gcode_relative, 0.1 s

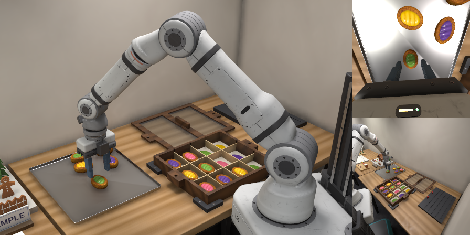R 502 -365 58, 0 1 -100, -90 -44 0, 51. Base. Camera 611 861 869, -25 -85 -46, -96 27 1

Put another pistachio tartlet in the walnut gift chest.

G91 G1 X0.9 Y0.8 Z-7.2
